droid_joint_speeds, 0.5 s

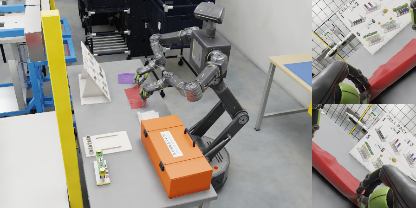R joints 63 43 -87 128 10 -78 82, 465 -95 53, 31 4 -95, 94 14 31, 0, tips 17 43 122, 24 56 125, 5 54 123, -10 43 56, -22 41 51. L joints 79 44 -104 127 14 -71 92, 470 99 56, 30 -6 -95, -94 17 -31, 0, tips 17 -44 122, 23 -59 125, 7 -57 124, -10 -43 56, -22 -42 51. Torso joints 419. Base. Camera 911 1927 1257, -23 -80 -55, -97 25 3

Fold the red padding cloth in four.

[-0.19, 0.02, -0.11, 0.05, -0.37, -0.01, 0.13, 1.00, 0.000, 0.000, 0.000, 0.000, 0.000, 0.000, 0.000, 0.000, 0.000, 0.000, 0.000, 0.000, 0.000, 0.000, 0.000, -0.16, 0.00, -0.13, 0.07, -0.39, -0.09, 0.17, 1.00, 0.000, 0.000, 0.000, 0.000, 0.000, 0.000, 0.000, 0.000, 0.000, 0.000, 0.000, 0.000, 0.000, 0.000, 0.000, 0.001, 0.000, 0.000, 0.000]
